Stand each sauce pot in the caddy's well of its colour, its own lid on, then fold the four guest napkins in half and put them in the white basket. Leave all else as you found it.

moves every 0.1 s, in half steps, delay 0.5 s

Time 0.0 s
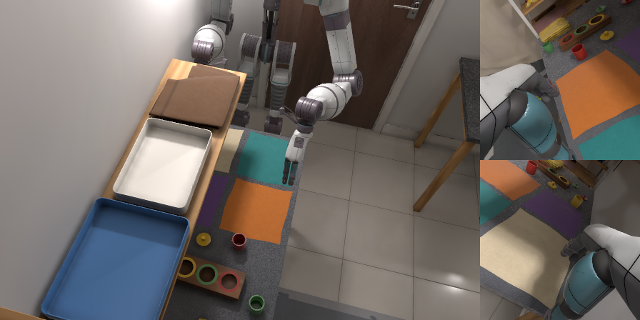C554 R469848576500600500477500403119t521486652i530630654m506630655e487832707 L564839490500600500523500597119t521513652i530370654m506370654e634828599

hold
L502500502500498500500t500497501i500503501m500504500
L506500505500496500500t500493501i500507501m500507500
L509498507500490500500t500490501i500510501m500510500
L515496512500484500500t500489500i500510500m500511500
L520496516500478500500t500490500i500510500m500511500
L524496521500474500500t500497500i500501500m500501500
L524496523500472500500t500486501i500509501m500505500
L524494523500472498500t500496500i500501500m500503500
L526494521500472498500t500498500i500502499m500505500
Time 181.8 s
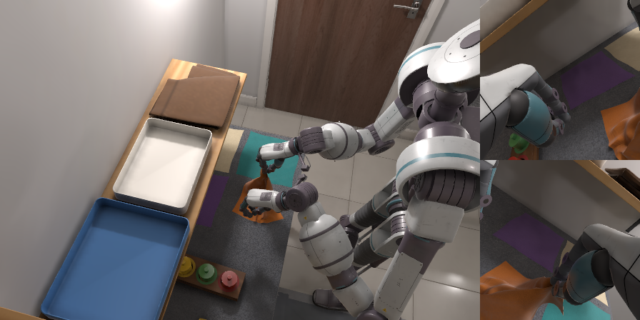C554 R539834483486599503403486522000t520546654i530559654m506558654e658838528 L527834435487599503596514478004t519452650i533430655m504426655e619821336

R504518517498500496500 L508528515500500496500t501500501
R504520515 L508528515500500496500i499501500
R506520515500498498500e512496519 L508528515498498496500
R507520513500498496500e510494519 L508526517t501499500
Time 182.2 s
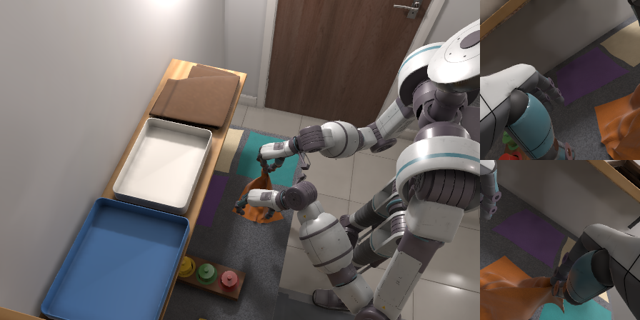C554 R540837486488599503403488521000t520546654i530559654m506558654e661837531 L529838438490599502597511478077t519491652i532393656m505395655e620823338

R505520513e510496515 L508526517500500496500
R504518515498500498500 L506524517500500496500
R507524513 L508530515
R503516512500500498500 L506526517498498498500
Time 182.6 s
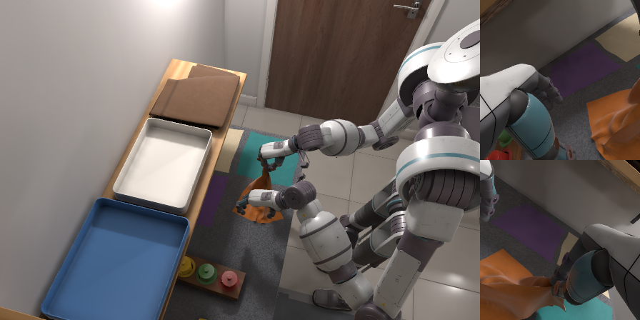C554 R541841489490600502403490521000t520546654i530559654m506558654e664837533 L531844441493600502597508479080t520492653i531392655m506392654e621825342

R505520511 L508528517
R505522511498498498500 L506526517500500498500
R505522513498498498500 L506526517500500498500
R503520512 L508528517e503504512
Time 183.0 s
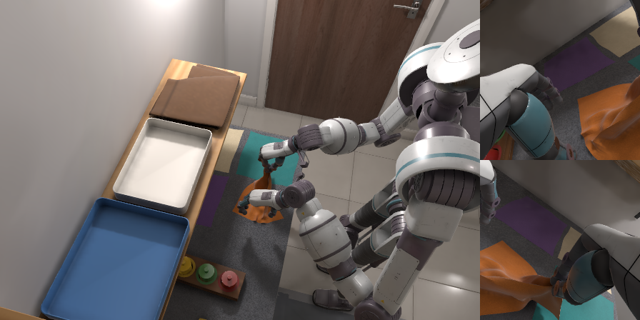C554 R543846492493600501402493520000t520546654i530559654m506559654e666836537 L533850444495600501598505479079t521491653i530392655m506392654e622828345

R503518510500500498500 L508526517500500498500
R503516506500500498500 L507522513
R502512504500500498500 L505518511500498498500
R502508504 L503512506
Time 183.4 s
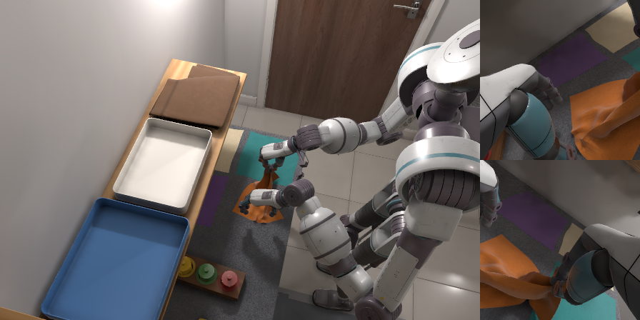C554 R544850495494600501402494520000t520546654i530559654m506559654e669835539 L534856448497600501598503480079t521491653i530392655m506392654e624830349

R500504502
hold
R500500500
hold
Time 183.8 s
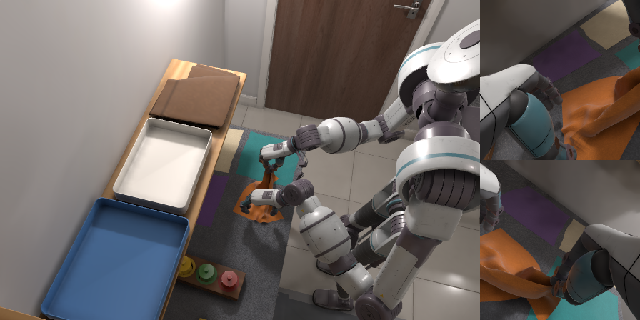C554 R544854496496600501402496519000t520546654i530559654m506559654e671834540 L536861451498600501598502480079t521491653i530392655m506392654e625831351

hold
L500502502t500499500i499499499
L500504502t500496500i499502499m500504500
L500508502t500495500i500504500m500505500
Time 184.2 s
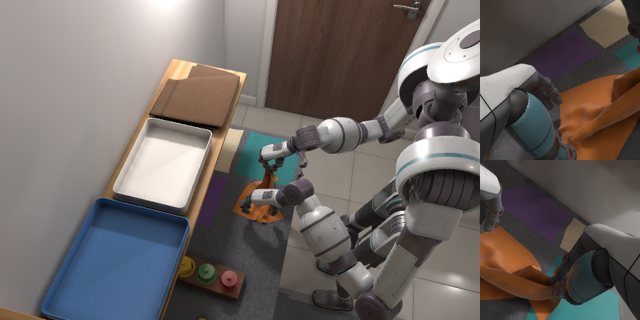C554 R544854497496600501402496519000t520546654i530559654m506559654e671834541 L536862451499600501598502481079t521491653i530392655m506392654e625831352

L500514504t500499500i500501500m501500500
L501520506t501494500i500505500m500501500
L501522506t500499500i500502500m500502500
L499520506t500498500i500502500m500502500
L500516504t500501500i500501500m500502500
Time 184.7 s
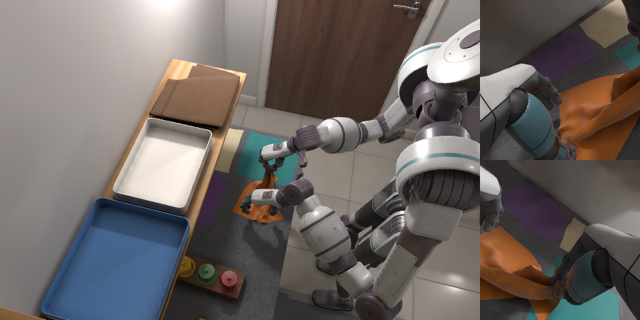C554 R544854497496600501402496519000t520546654i530559654m506559654e671834541 L536863452499600501598502481075t521489653i530393654m506394654e625831353

L500510502
L500510502
L500514502
L500516500
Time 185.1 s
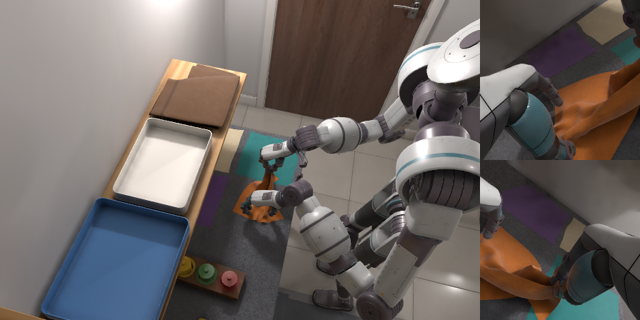C554 R544854497496600501402496519000t520546654i530559654m506559654e671834541 L536867453499600501598501481068t521485653i530397654m506397655e626832353

L500512498
L500508500
L500506500
hold
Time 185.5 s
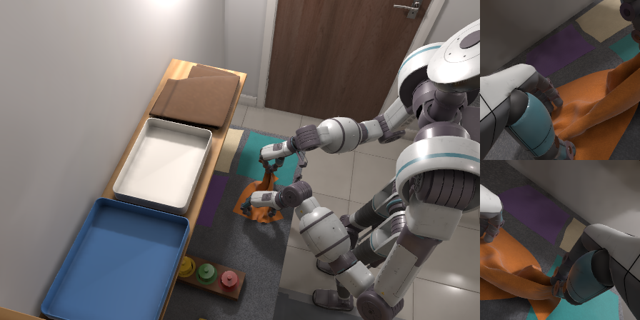C554 R544854497496600501402496519000t520546654i530559654m506559654e671834541 L536870454499600501598502481068t521486653i530398654m506398655e627832354

hold
Lt500497500i500504500m500504500
Lt500495500i500505500m500505500
Li500505500m500505500
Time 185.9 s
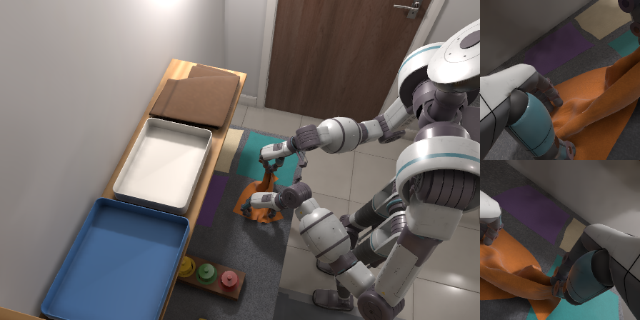C554 R544854497496600501402496519000t520546654i530559654m506559654e671834541 L536872454499600501598501481068t521486653i530398654m506398655e628832354

L498504500i500505500m500505500
Lt500495500i500505500m500505500
Li500505500m500505500
Li500505500m500505500
Lt500494500i500505500m500505500
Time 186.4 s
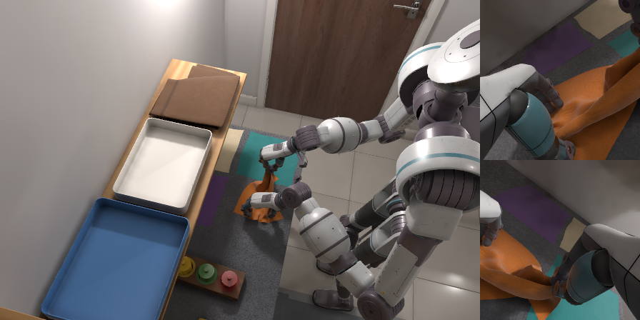C554 R545854497496600501402496519000t520546654i530559654m506559654e671834541 L536872453499600501598501481063t521485653i530402654m506401655e628832354

Li500504500m500505500
Li500505500m500505500
Lt501494500i500505500m500505500
Lt501493500i500505500m500505500
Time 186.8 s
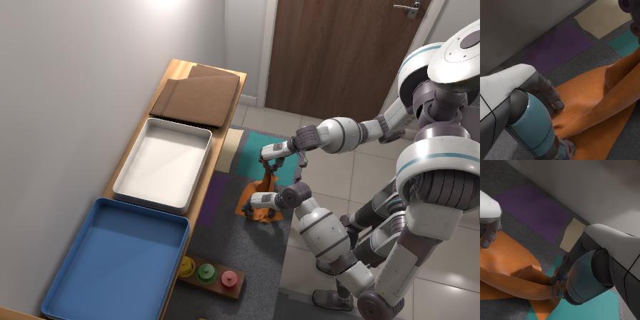C554 R545854497496600501402496519000t520546654i530559654m506559654e671834541 L536872454499600501598501481058t521485653i530407654m506406655e628832355

Li500505500m500505500
Lt500493500i500505500m500505500
Lt500493500i500505500m500505500
Lt500492500i500505500m500505500
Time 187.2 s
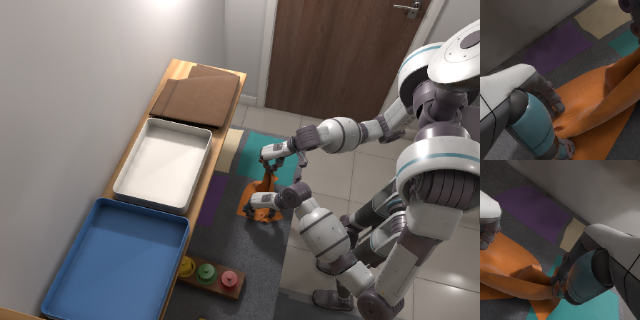C554 R545854497496600501402496519000t520546654i530559654m506559654e671834541 L536872454499600501598501481050t521483653i530414654m506413655e628832355

Lt501492500i500505500m500505500
Lt501491500i500505500m500505500
Lt501491500i500505500m500505500
Lt501490500i500505500m500505500
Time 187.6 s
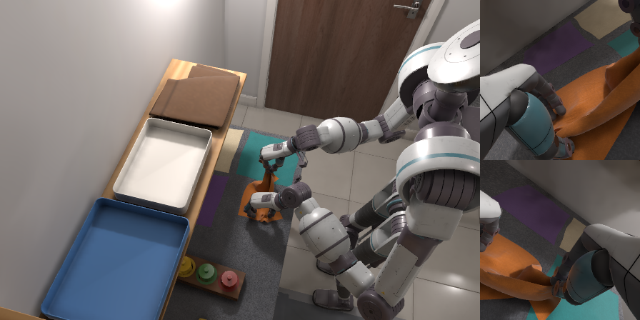C554 R545854497496600501402496519000t520546654i530559654m506559654e671834541 L536872454499600501598501481041t521481653i530420655m506420655e628832355

Lt500489499i500506500m500505500
Lt500489499i500506500m500506500
Lt500489499i500506500m500506500
Lt501491500i500507500m500506500
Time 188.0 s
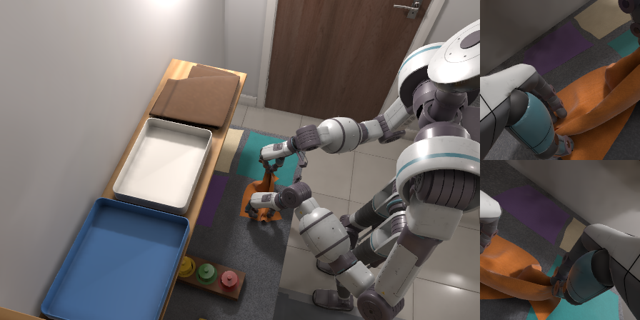C554 R545854497496600501402496519000t520546654i530559654m506559654e671834541 L536871454500600501598501481032t521477654i530425655m506426655e628832355

Lt501491499i500507499m500506499
Lt501491499
Lt501490499
Lm500501500
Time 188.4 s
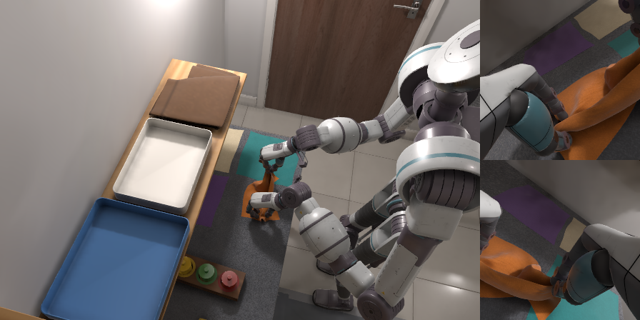C554 R545854497496600501402496519000t520546654i530559654m506559654e671834541 L536871454499600501598501481017t521470654i530432655m506433655e628832355

Lt500491499
Lt500495499m499500500
Lt501485496i500508497m500504498
Lt503474491i499515493m501508496
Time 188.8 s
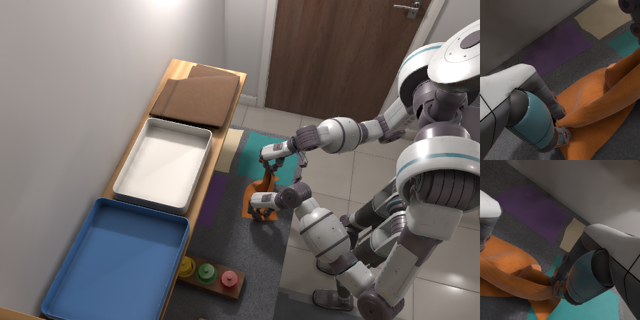C554 R545854497496600501402496519000t520546654i530559654m506559654e671834541 L536871454499600501598501481004t521464654i530439654m506439654e628832355

Lt504466487i498521491m501510495
Lm501509495
hold
hold
Li497519491
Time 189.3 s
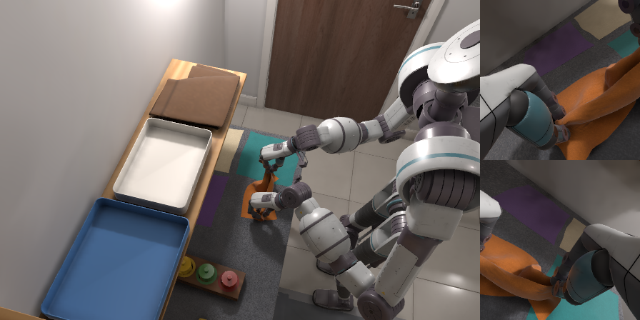C554 R545854497496600501402496519000t520546654i530559654m506559654e671834541 L536871454499600501598501481001t521460654i530439654m505439654e628832354

hold
hold
R500498500 L500502498
R500494500 L498496498
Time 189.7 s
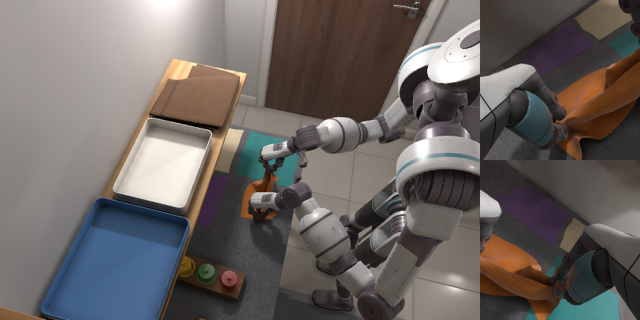C554 R545854497496600501402496519000t520546654i530559654m506559654e671834541 L536871454499600501598501481000t521458653i531440654m506442653e628832354

R498488500 L498484496t504468488
R498484500 L497470494e487494491
R500482498 L499460492
R500482498 L499456492
R500482498 L499456490
R500484498498500500500 L497456490500502500500
R498490496498500502500 L495456491502502502500
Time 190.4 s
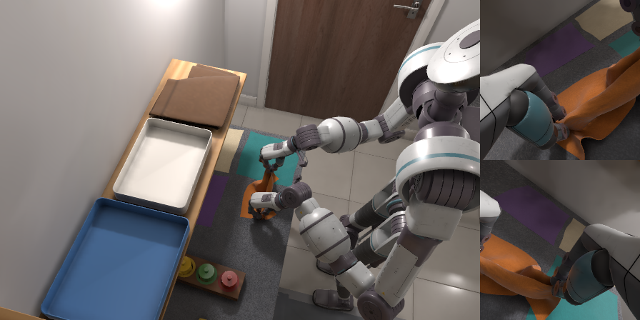C554 R544853497496600501402496519000t520546654i530559654m506559654e671834541 L536870453499600501598501481000t521457653i531440654m506442653e628832354

R499492494498500502500 L495456489504502502500
R499490492498502502500 L495456489504502502500
R499488492498502504500 L493456489504500504500
R497488492498502504500 L493456487504500504500e488490483
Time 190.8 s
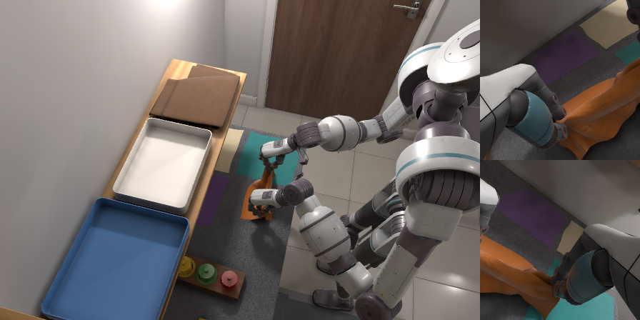C554 R544849497496600501402496519000t520546654i530559654m506559654e669834541 L535862451498600501598502481000t521457653i531440654m506442653e625831352

R497484490500502504500 L492458485504502504500
R494478485500500504500 L490460483501502506500
R492474481501500506500 L488464479501502506500
R490470479501502506500 L486466476502502504500
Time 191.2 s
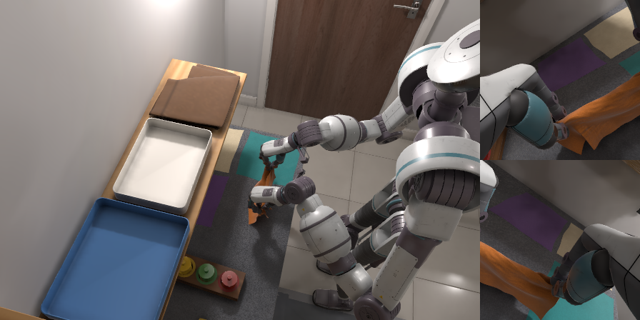C554 R544846495494600499402495520000t520546654i530559654m506559654e669835540 L534851449496600503598504480000t521457653i531440654m506442653e623830350

R490466477501502506500 L487468474502502504500
R488468477502502504500e473504485 L488472477502500504500
R490474479502502504500 L490480479502500504500
R493482487 L492488485
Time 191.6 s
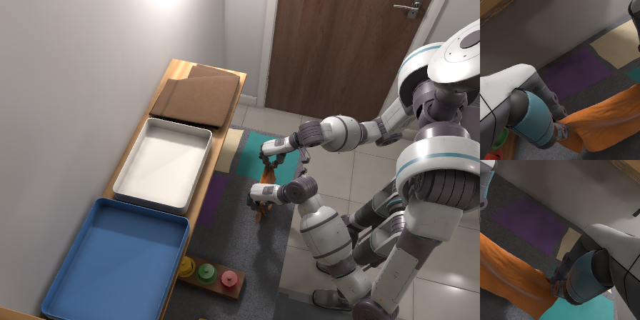C554 R543843493491600498403492521000t520546654i530559654m506559654e668835537 L532842446492600505597509479000t521457653i531440654m506442653e621828346

R497490492502500502500 L495494491500500502500
R498494498
R500498500 L500498500
hold
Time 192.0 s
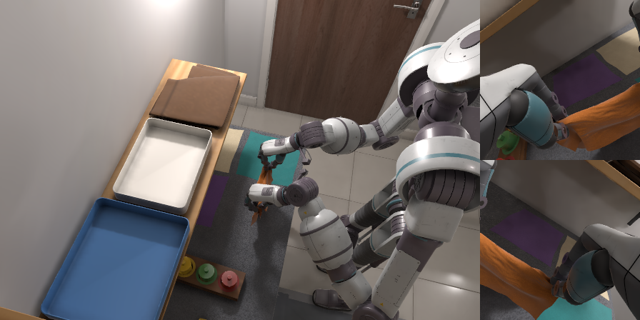C554 R541836488487599499403487522000t520546654i530559654m506559654e663837533 L530835441489599506597512478000t521457653i531440654m506442653e619825341

hold
hold
hold
hold
